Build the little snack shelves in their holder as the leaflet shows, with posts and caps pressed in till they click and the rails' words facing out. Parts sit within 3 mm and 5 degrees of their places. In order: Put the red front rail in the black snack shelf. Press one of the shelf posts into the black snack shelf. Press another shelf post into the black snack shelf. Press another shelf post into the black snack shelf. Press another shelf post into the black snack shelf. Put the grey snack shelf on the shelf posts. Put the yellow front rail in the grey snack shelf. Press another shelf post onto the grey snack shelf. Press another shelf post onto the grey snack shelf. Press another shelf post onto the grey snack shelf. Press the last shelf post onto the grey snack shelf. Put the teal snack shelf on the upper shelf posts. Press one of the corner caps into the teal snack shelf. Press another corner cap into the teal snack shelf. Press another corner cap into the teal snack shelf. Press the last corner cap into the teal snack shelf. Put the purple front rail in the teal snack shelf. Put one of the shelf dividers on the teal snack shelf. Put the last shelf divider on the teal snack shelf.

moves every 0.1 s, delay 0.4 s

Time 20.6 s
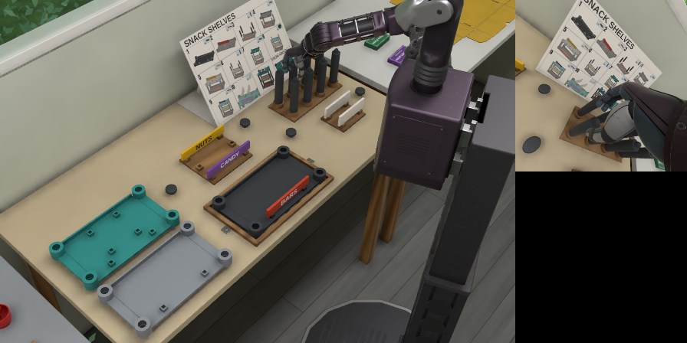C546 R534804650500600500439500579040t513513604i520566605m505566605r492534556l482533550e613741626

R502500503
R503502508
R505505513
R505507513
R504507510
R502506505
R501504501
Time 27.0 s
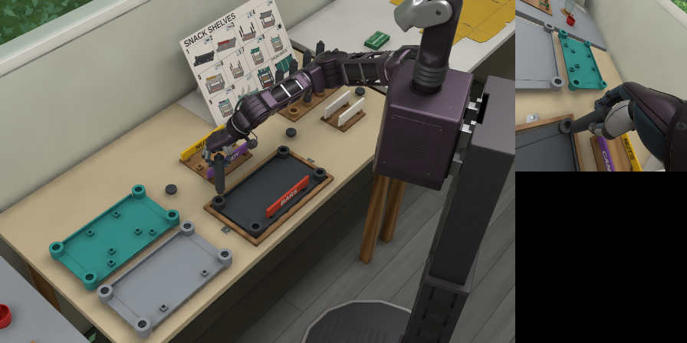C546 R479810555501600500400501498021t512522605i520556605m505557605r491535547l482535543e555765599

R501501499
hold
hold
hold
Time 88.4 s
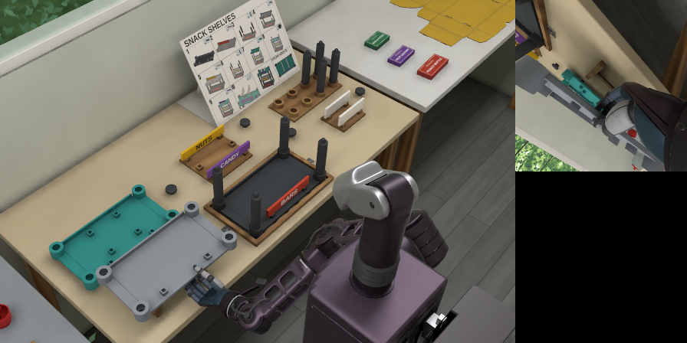C546 R468826482432454558465589529008t513532603i518551605m504554605r489553602l477554592e551785470

R504487506501500502500t503522488l500499500e512499506
R507481512t503522489i500487495m500492497l500499500e518496512
R512477518t503521489
R515473523i500488496l500499500
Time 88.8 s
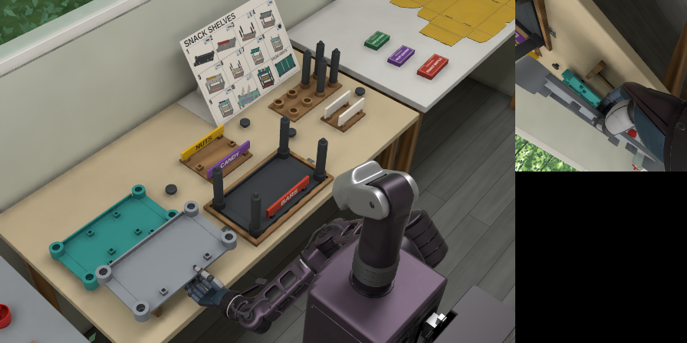C546 R468826482433453557464588530008t513532603i517552605m504554605r490553602l477552592e551785471

R518471527501499502500
R520470529
R521471531
R522472531
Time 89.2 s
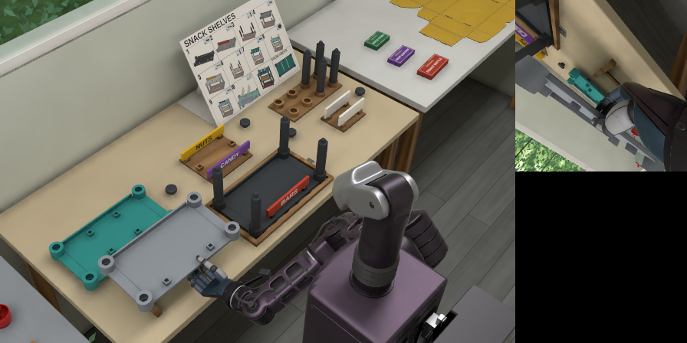C546 R471819488433453558464589530008t513532603i518551605m504554605r490553602l477551592e559781477

R523473532500500502500
R524475532
R524477533500499502500
R525480533e528474512
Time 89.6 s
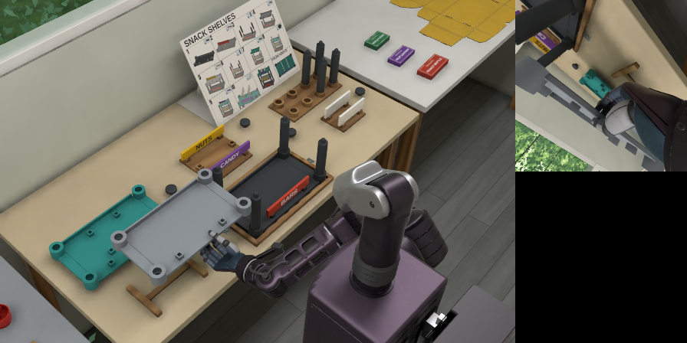C546 R479808500432453557464588529008t513532603i519551605m504554605r490553602l477551592e570773487

R527481534t504522488m500492498l500499500
R527483533
R528485533
R529487534500499502500
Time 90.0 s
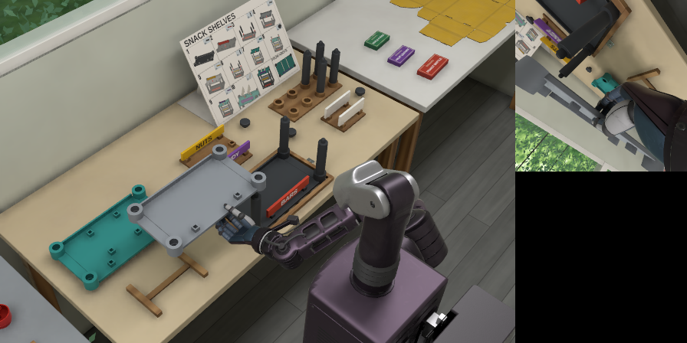C546 R489800513432454557463589528009t513532603i519552605m504554605r490553602l477551592e581763492

R530489534
R531491534
R532495534t503521489l500499500
R532498534500499501500i498489496
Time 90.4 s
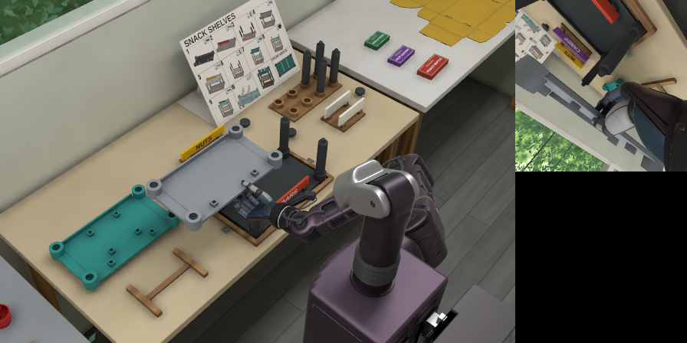C546 R499794527432454557463589528008t514532603i519552605m504554605r490553602l477550592e592755494

R532502532
R532505531l500499500
R531509530e503497499
R530512528500500502500t504522488i500488496
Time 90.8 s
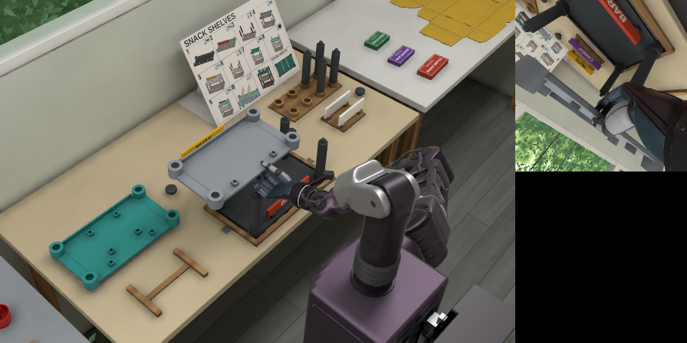C546 R512792541432453556462588527008t514532603i519552605m504554605r490553602l477549592e600751493

R526514523
R521515517
R515514510500500501500
R508510505
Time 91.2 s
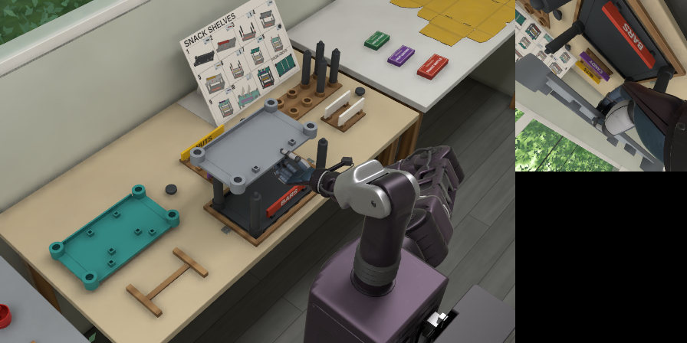C546 R524796554431454556462589526008t514532603i517552605m503554605r490552602l477548592e602750493

R504507502
R501503500
R500501499
hold
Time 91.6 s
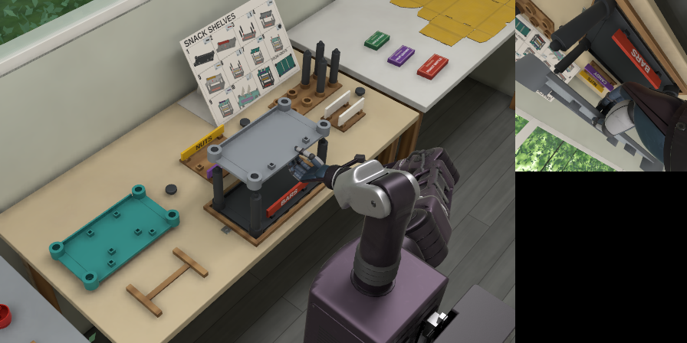C546 R532802561431454556461589525008t514532602i518552605m503554605r490552602l477548592e599753493

hold
R500498498
hold
hold
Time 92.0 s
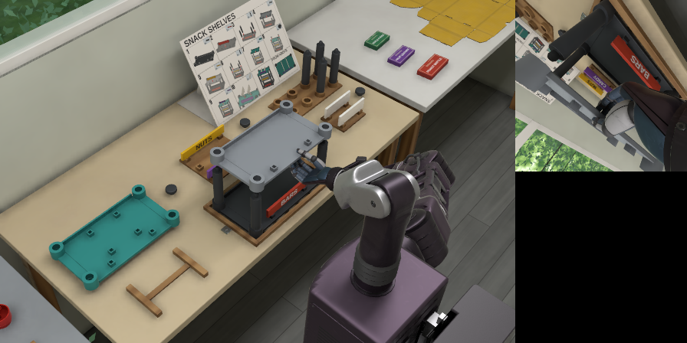C546 R533804562431454556461589525008t514532602i518552605m503554605r490552602l477548592e598754493

hold
R499497498501499502500
hold
R499499498501500500500
R499502498502500499500
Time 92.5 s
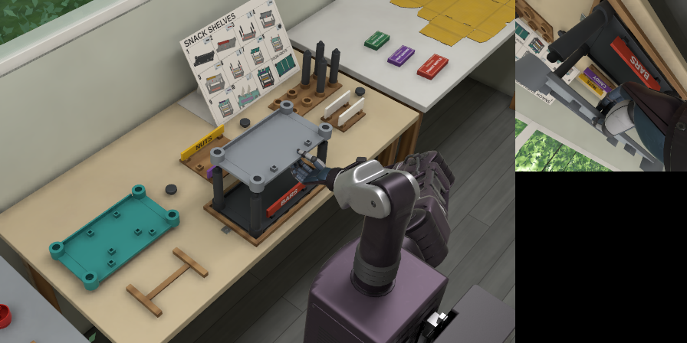C546 R533804562431454556461589525008t514532602i518552605m503554605r490552602l477548592e598754492

R499503499502500499500
R499502499
R499500498501500500500
hold
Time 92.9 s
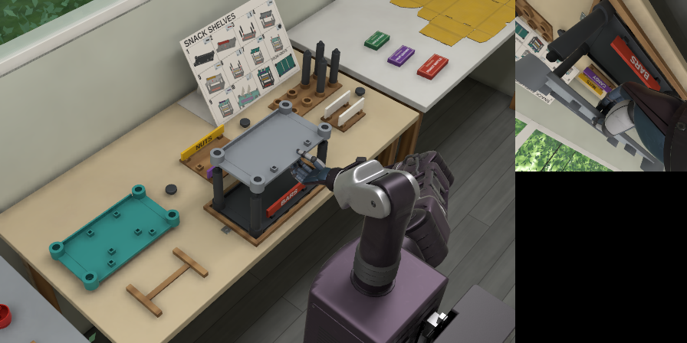C546 R533805561430455555462589525008t514532602i518552605m503554605r490552602l477548592e597755492

R500498498
hold
R499498499501500501500
hold
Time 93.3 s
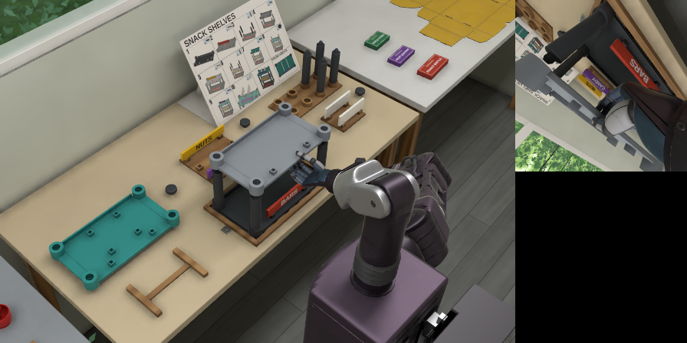C546 R532807562429455555464589526008t514532602i518552605m503554605r490552602l477548592e597756492

hold
hold
hold
hold
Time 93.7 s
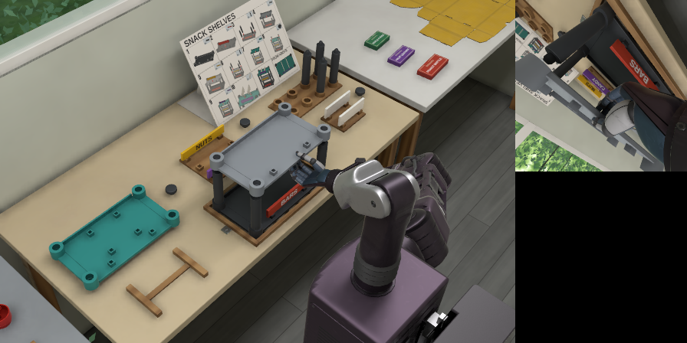C546 R532807562429455554464589526008t514532602i518552605m503554605r490552602l477548592e596756492

R500497497
hold
Rt502522488m500492496
R500497498
hold
Rt503524487m501491497
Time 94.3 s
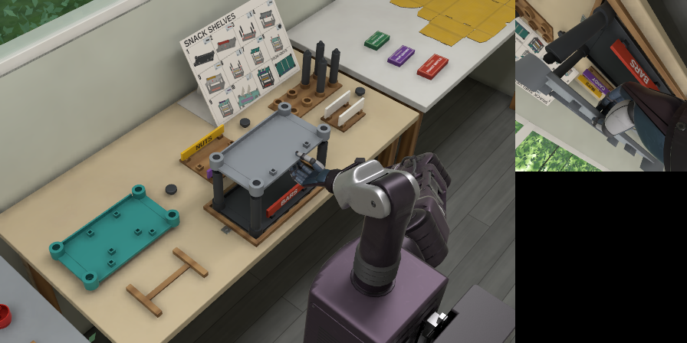C546 R532807562429455554464589526008t514532602i518552605m503554605r490552602l477548592e596756492

Rt504526486i499486496m501490497
R500498498501501502500t504526485i499486495
R500500499500502502500
R499502499500502502500t503524487i500487495
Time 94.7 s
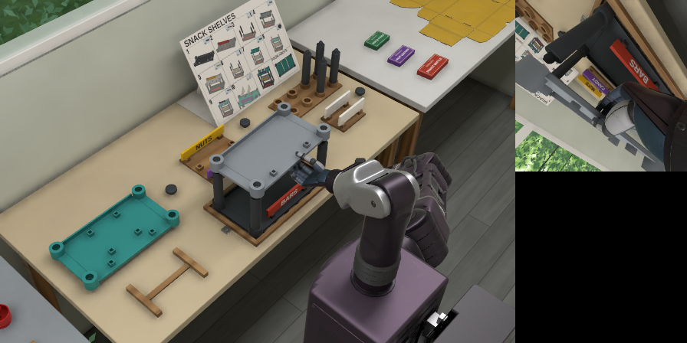C546 R532807561429455554464589526008t514532602i518552605m503554605r490553602l477548592e597756492

R499503499t503523488i500488496m500491497
R499504498
R499505498t503522489i499489497
R500506498
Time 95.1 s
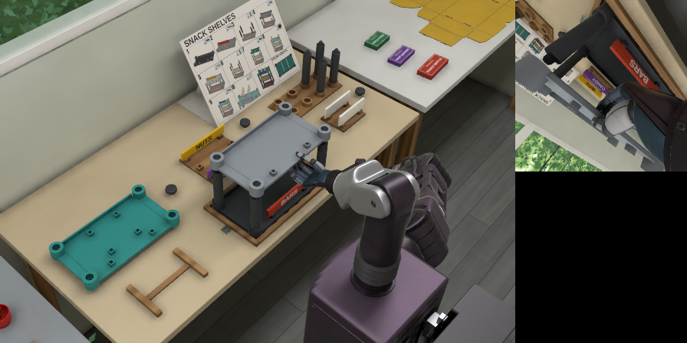C546 R532807562430455556464589526008t514532602i517552605m504554605r490553602l477548592e596756492

R500506498t503521489m500492497
hold
Rt503520490i500489496
R500498498t503520490i500490497
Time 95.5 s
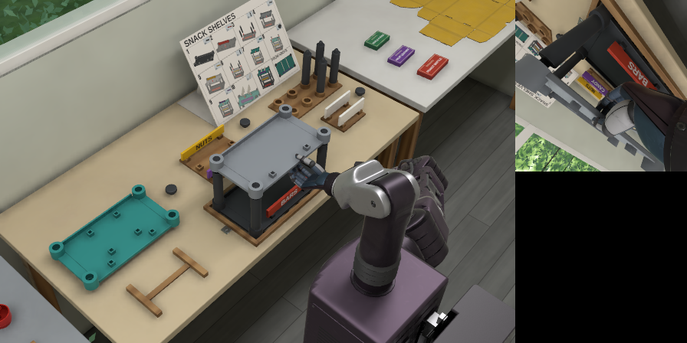C546 R532810562431455556464589527008t514532603i518552605m504554605r490553602l477548592e594759492

hold
hold
R500499498500500500500t501511496i499495499m500496499r500499500
Rt499500500i500499500m500499500r500499500
Rt500498500i500502500m500502500r500502500l500502500
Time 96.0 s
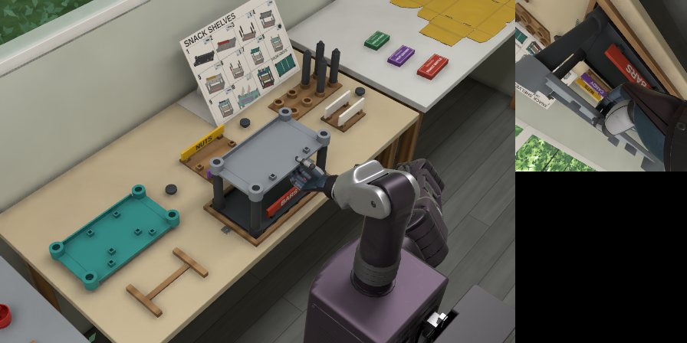C546 R532812562431455556463589527009t514532603i518552605m503554605r490552602l477548592e593760492

Rt500496500i500504500m500505500r500505500l500505500
Rt500491500i500508500m500508500r500505500l500512500
Rt500490501i500508500m500506500r500506500l499511500
Rt499492501i500504500m500502500l500508500
Rl500504500
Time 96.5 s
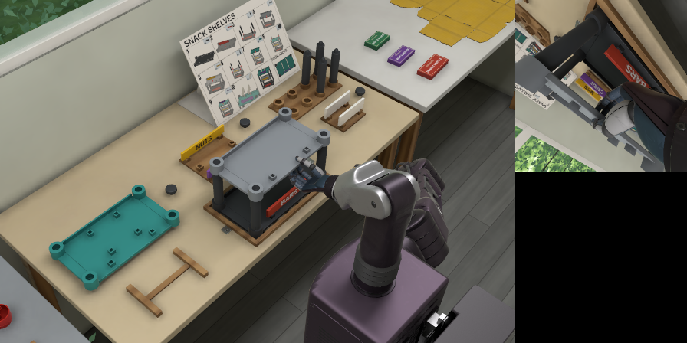C546 R532812562431455556464589526013t513529603i518554605m503556605r490554602l477550592e593760492

R502500497i500499500
R506500493
R513500487
R520501481
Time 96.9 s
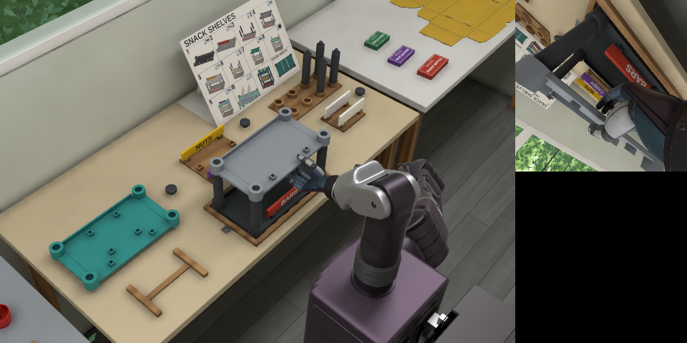C546 R532812562431455556463589526029t513519604i518561605m503561605r490560602l477562592e593760492

R520502474t500503500i500499500m500499500r500497500l500497500
R515503468t501514497i499493499m500496499
R506503461501501500500t500504500i500498500m500499500l500497500
R499503454t501515496i500491498m500495499
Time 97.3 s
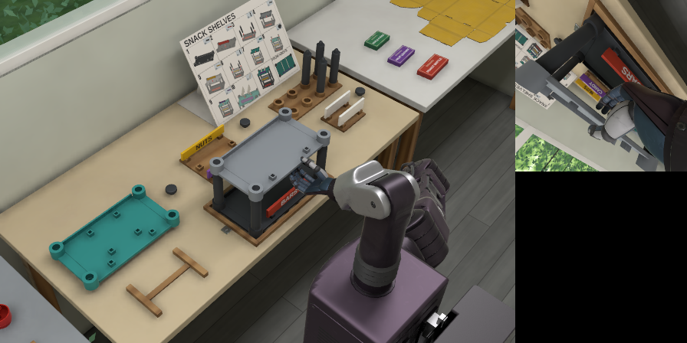C546 R537812558431455556464589526029t513519604i518560605m503561605r490560602l477562592e598758491

R495503452t500500501i500499500m500499500
R494503455500500500500t501511497i500493498m500496499
R495503465t499490503i500504502m500500501
R496502475500500501500t499491502i500504501
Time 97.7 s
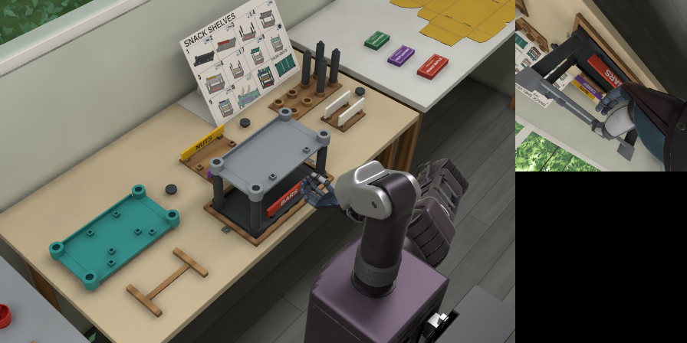C546 R541813543431455557464589527016t513528603i518555605m503558605r490557602l477559592e606756488

R497501486
R498500493m500501500
hold
hold
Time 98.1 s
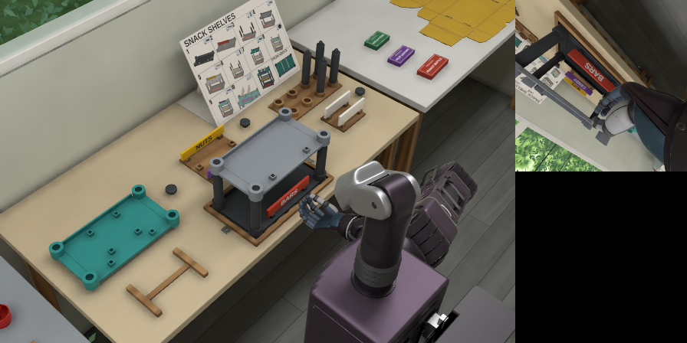C546 R539815529432455557464589527016t513526604i518555605m503556605r490557602l477559592e609757486

hold
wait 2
R498500500
R498501501
hold
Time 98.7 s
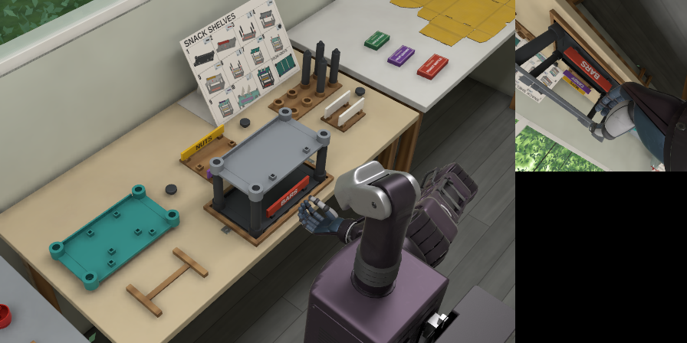C546 R539815528432454557463589527022t512523604i518557605m503557605r490557602l477559592e609757486

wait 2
R498500498
R490501496501497498500e494500503
R474505491501492495500e487503506
R454508486503486491500e478507508
R434511478506479488500e469510509
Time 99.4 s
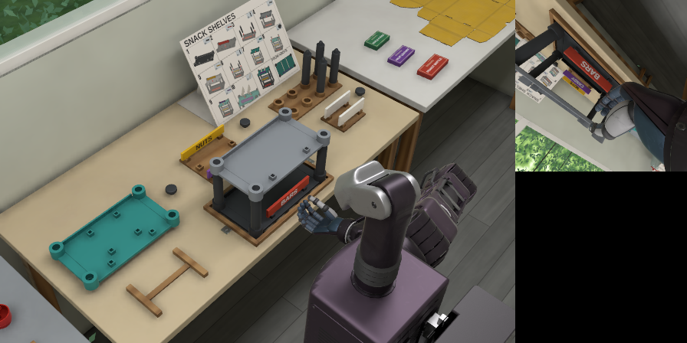C546 R539815528432454557463589527022t512523604i518557605m503557605r490557602l477559592e609757486

R419509470510472484500e459509511
R407507461515465481500e449505514
R401502454522459477500e439499515
R402497451529455475500e432490515
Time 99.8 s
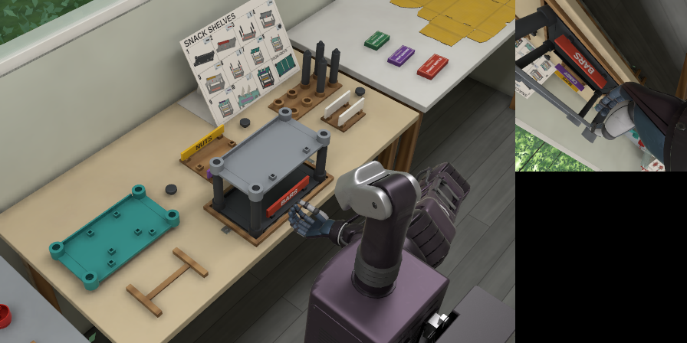C546 R526818524422459546467591525022t512522604i518557605m503557605r490557602l477559592e601760489

R410492453536453474500e427479512
R422488459543453473500e425470508
R435482472549455472500
R447475486553457472500
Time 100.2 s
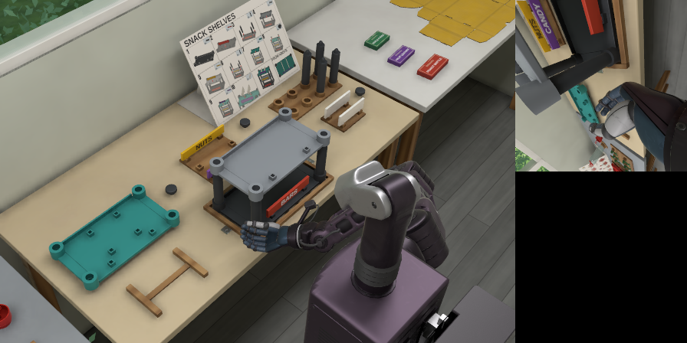C546 R489821507403478494477591534022t512522604i518557605m503557605r490557602l477559592e578760494

R458468502554463473500
R468461515552469475500
R475454523549476477500
R482451526544482479500
